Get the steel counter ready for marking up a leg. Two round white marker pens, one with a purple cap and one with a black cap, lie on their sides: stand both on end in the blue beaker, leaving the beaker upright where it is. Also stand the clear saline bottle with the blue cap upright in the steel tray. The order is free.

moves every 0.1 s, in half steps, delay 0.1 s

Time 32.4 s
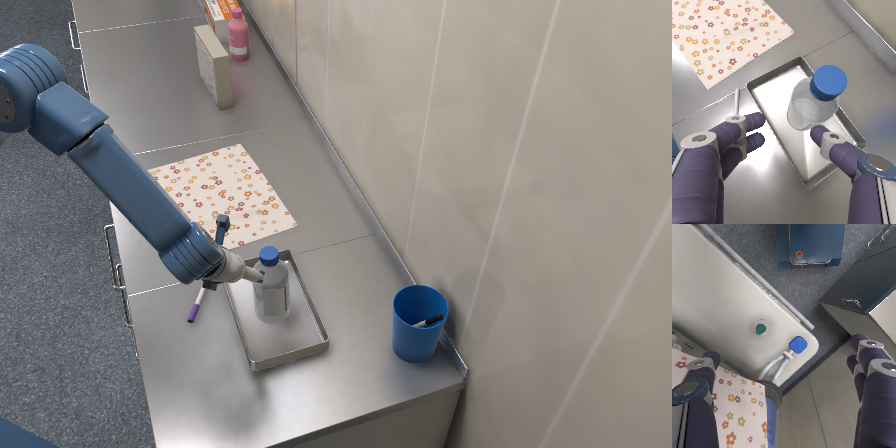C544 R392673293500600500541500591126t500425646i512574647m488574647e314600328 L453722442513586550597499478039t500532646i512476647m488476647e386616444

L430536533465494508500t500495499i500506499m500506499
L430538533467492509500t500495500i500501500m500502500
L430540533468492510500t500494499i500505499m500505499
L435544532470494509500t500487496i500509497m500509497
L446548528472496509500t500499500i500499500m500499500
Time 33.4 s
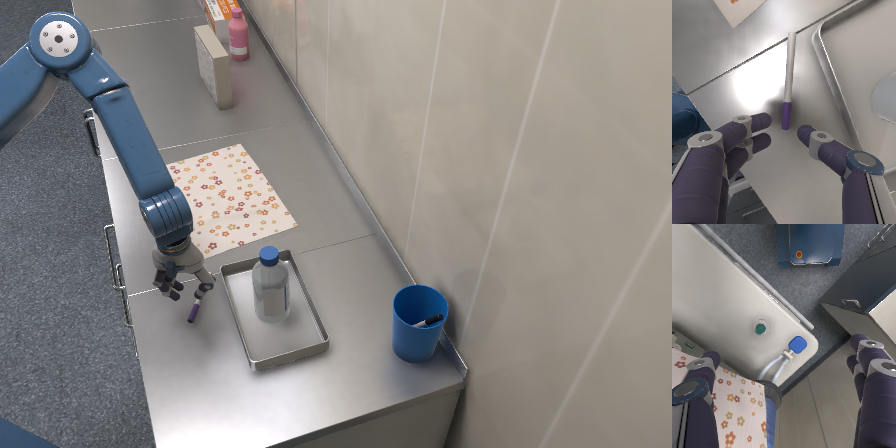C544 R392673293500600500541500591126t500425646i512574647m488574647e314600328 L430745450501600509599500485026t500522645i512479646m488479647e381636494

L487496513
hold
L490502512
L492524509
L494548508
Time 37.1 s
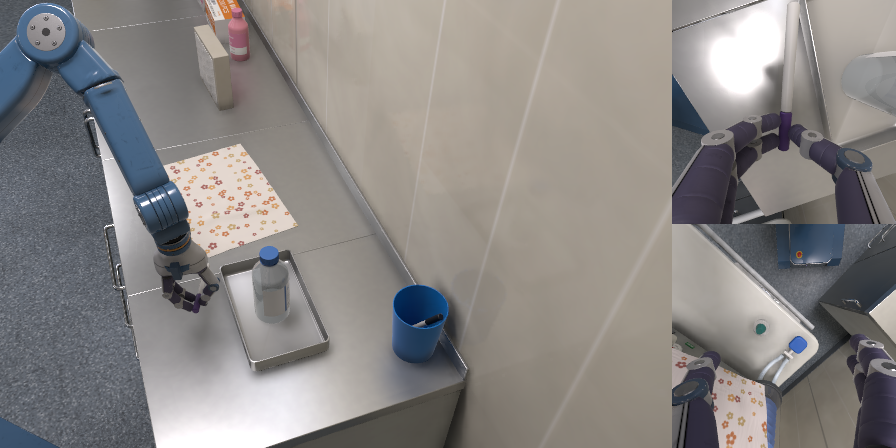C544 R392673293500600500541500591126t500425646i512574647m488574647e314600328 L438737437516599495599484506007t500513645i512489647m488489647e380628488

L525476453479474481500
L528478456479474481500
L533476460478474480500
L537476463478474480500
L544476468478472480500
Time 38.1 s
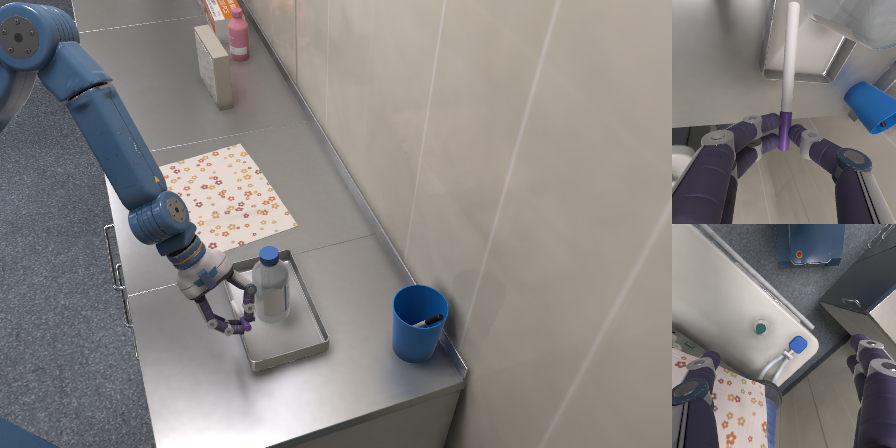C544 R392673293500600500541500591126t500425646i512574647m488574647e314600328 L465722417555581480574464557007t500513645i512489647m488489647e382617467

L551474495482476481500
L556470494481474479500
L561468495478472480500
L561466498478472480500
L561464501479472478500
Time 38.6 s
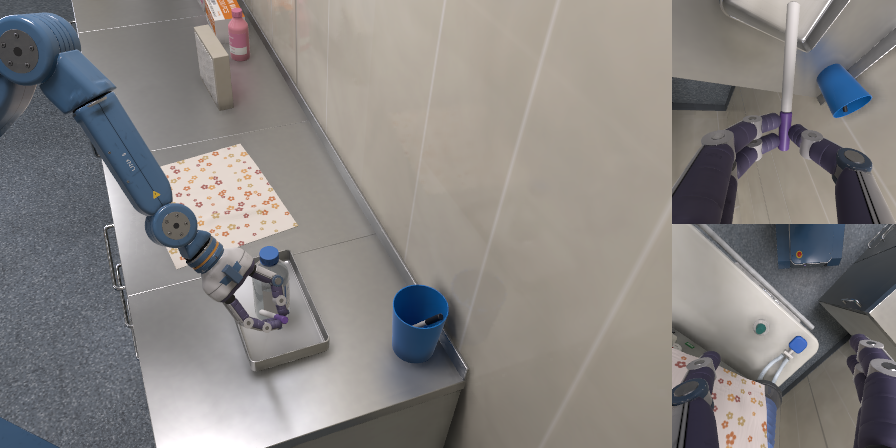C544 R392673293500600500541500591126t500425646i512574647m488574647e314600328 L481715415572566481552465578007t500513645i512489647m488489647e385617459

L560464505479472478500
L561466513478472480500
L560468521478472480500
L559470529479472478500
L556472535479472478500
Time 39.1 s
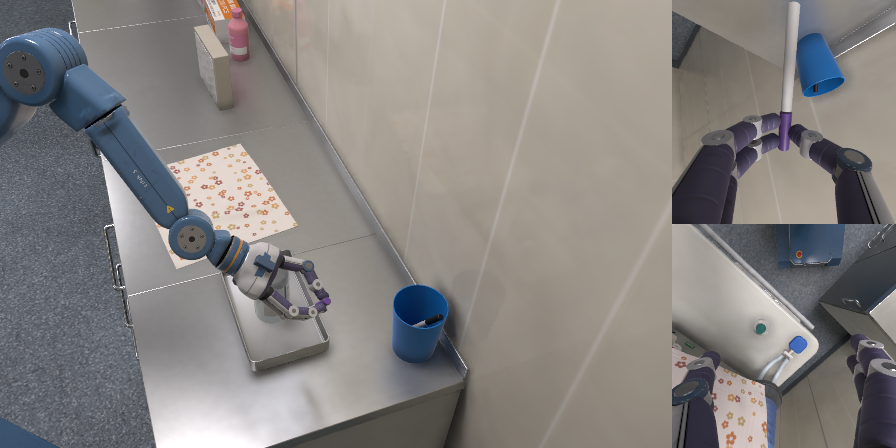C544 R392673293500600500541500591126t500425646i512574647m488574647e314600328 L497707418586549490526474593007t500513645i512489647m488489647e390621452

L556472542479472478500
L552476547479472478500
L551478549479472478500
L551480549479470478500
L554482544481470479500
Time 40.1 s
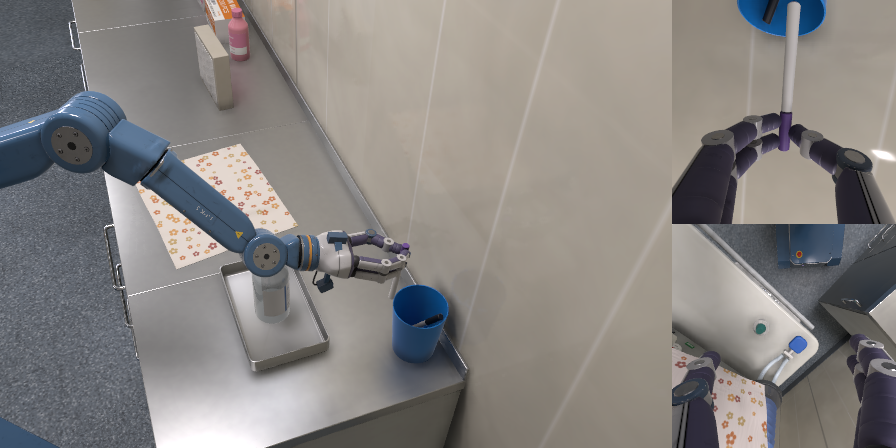C544 R392673293500600500541500591126t500425646i512574647m488574647e314600328 L533699435596519522477507597007t500513645i512489646m488489646e404644440

L528504500
hold
L485496509
L484496510500498500500
hold
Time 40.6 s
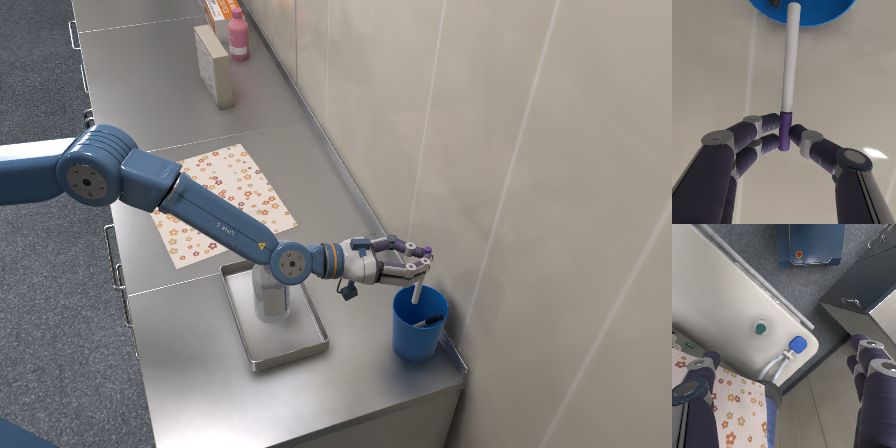C544 R392673293500600500541500591126t500425646i512574647m488574647e314600328 L538699434596518523476508597007t500513645i512489646m488489646e407651437

hold
hold
hold
L483528512
L481560511
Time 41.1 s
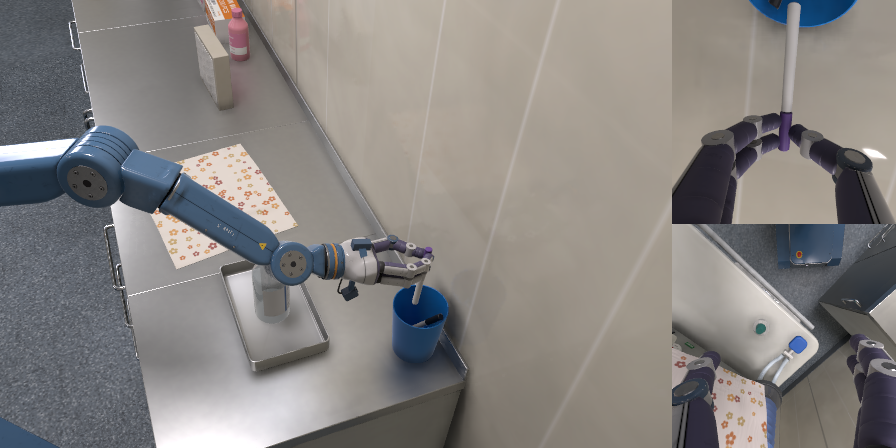C544 R392673293500600500541500591126t500425646i512574647m488574647e314600328 L538701434596518523475509597007t500513645i512489646m488489646e407652437

L482582509
L485584509
L484576510
L478560511
L477542510
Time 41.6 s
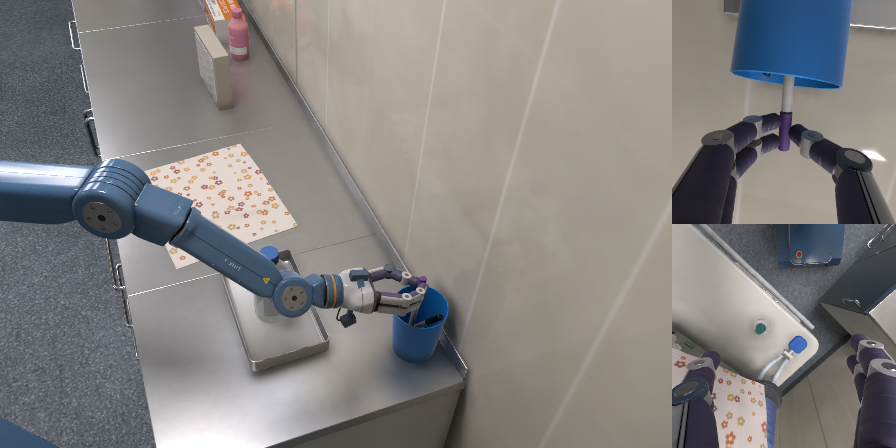C544 R392673293500600500541500591126t500425646i512574647m488574647e314600328 L538722434596518523475508597007t500513645i512489646m488489646e409668434

L477526510
L478512511
L478502511
hold
hold
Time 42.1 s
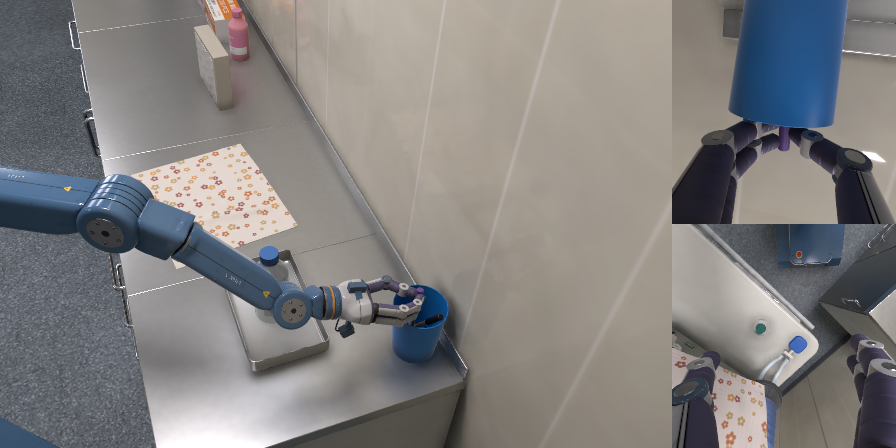C544 R392673293500600500541500591126t500425646i512574647m488574647e314600328 L538727434596518523475508597007t500513645i512489646m488489646e409673434

hold
hold
hold
L478492511
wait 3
L478496511t500494498i500505498m500505498
L478498511t500499500i500501500m500501500
Lt500502500i500498500m500498500
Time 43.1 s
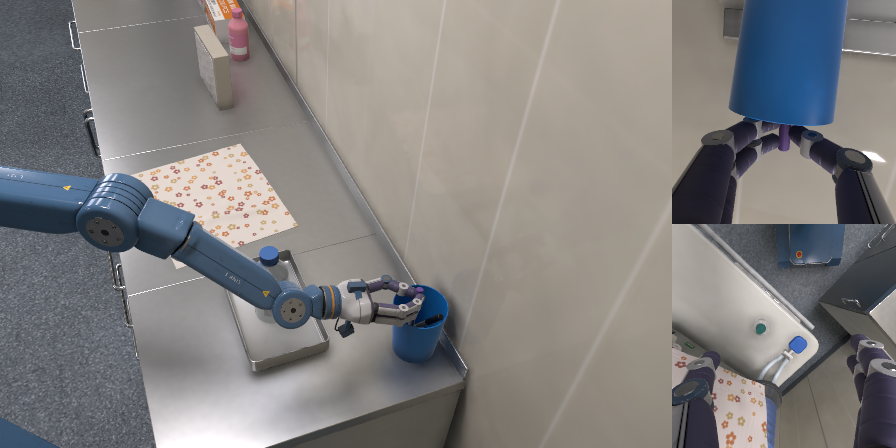C544 R392673293500600500541500591126t500425646i512574647m488574647e314600328 L538727434596518523475508597008t500514645i512489646m488488646e410672434

Lt500504500i500496500m500496500
Lt500505500i500493500m500494500
Lt500505500
Lt500502500m500496500
Lt500501500
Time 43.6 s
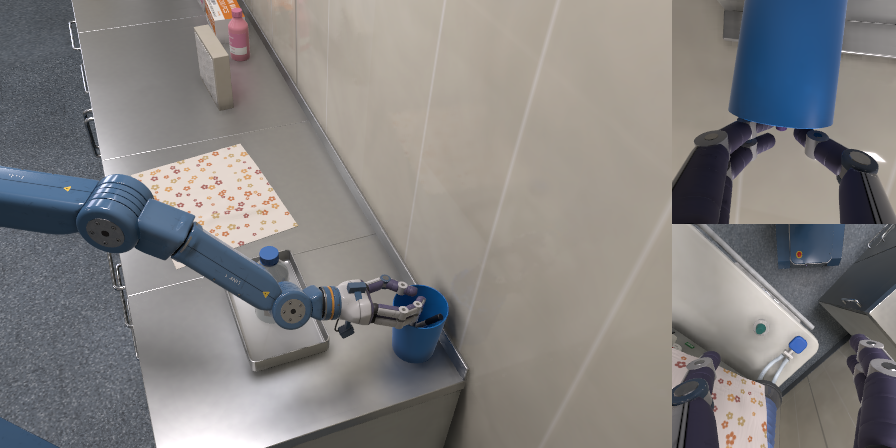C544 R392673293500600500541500591126t500425646i512574647m488574647e314600328 L538727434596518523475508597020t500520645i512482647m488482646e410672434

L478490511
L471466507
L462434503
L449412500
L434410498502500501500
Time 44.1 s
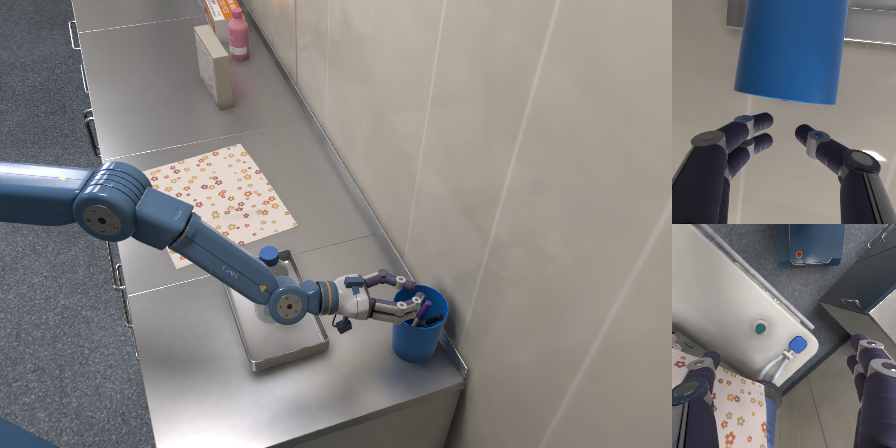C544 R392673293500600500541500591126t500425646i512574647m488574647e314600328 L535718433596517522476509597022t500520645i512481647m488481646e408657435

L431416496
L438430497
L460460501
L483486505
hold
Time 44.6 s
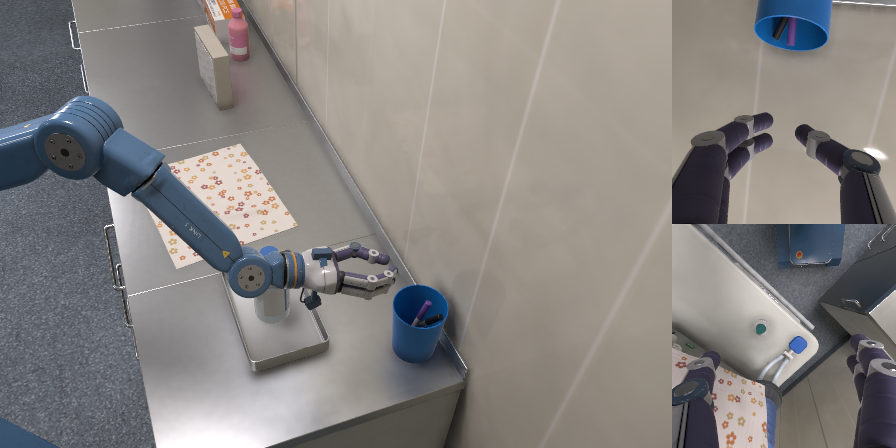C544 R392673293500600500541500591126t500425646i512574647m488574647e314600328 L522702430596517522476508597022t500520645i512481647m488481646e402638438

hold
hold
hold
hold
hold
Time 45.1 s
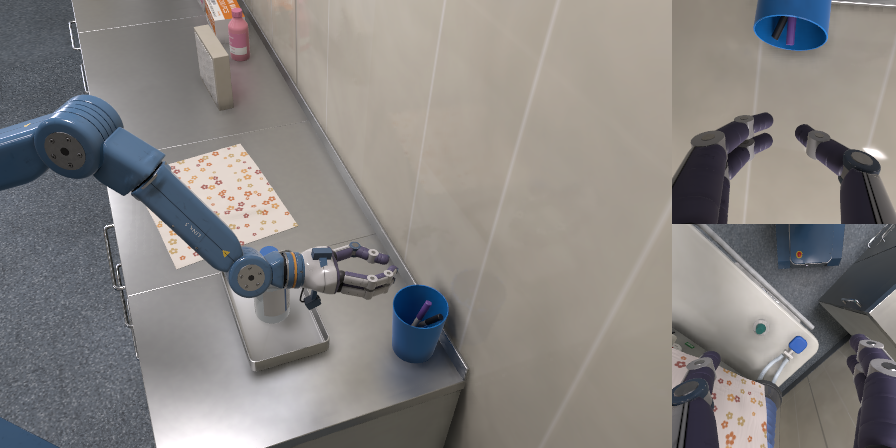C544 R392673293500600500541500591126t500425646i512574647m488574647e314600328 L522702430596517522476508597022t500520645i512481647m488481646e402639438

hold
hold
hold
hold
hold
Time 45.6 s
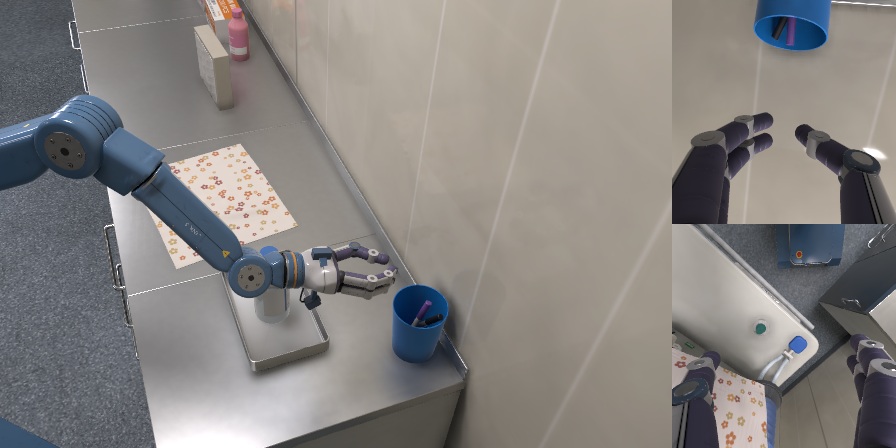C544 R392673293500600500541500591126t500425646i512574647m488574647e314600328 L522702430596518522476508597022t500520645i512481647m488481646e402639438

hold
hold
hold
hold
hold
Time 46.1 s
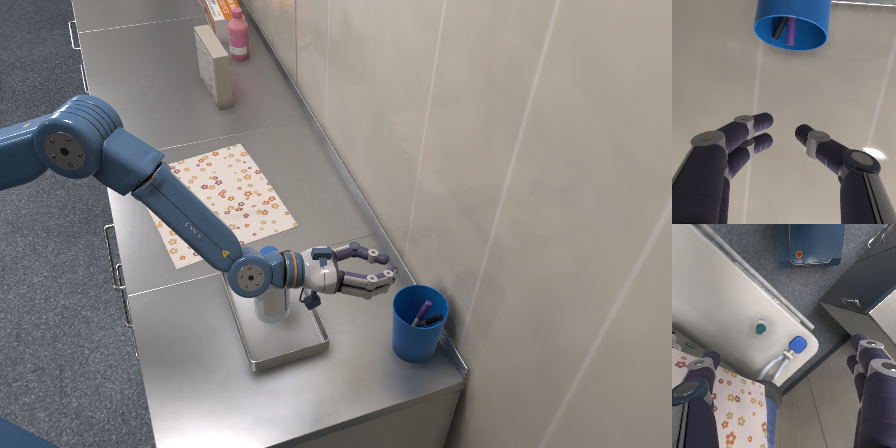C544 R392673293500600500541500591126t500425646i512574647m488574647e314600328 L522702430596518522476508597022t500520645i512481647m488481646e402639438

done
